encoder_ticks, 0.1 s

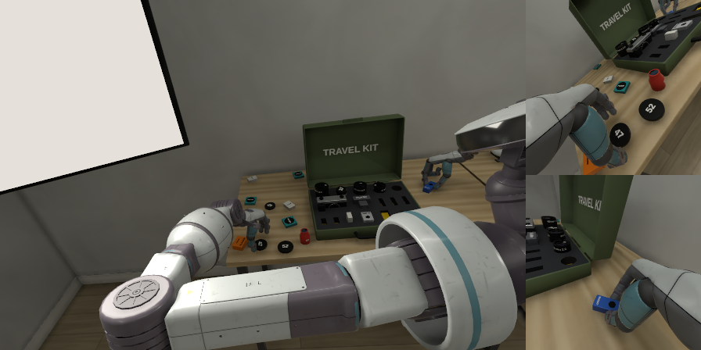R joints 83 64 -53 97 97 -55 -1, 745 -317 825, -17 34 -92, 88 47 1, 11, tips 21 35 153, 23 78 155, 9 56 78. L joints 63 95 -44 115 97 -37 -14, 604 475 845, 3 -2 -100, -85 52 -4, 77, tips 22 -10 153, 34 -107 155, 9 -107 155. Torso joints 346. Base. Camera -223 477 1601, 86 -6 -51, -15 -98 -14
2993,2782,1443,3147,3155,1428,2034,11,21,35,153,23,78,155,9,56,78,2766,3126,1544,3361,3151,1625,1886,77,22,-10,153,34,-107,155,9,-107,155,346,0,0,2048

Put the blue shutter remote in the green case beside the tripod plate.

2993,2782,1443,3147,3155,1428,2034,0,23,51,149,25,63,149,9,56,78,2765,3125,1543,3361,3145,1626,1889,77,22,-10,153,34,-106,155,9,-107,155,346,0,0,2048
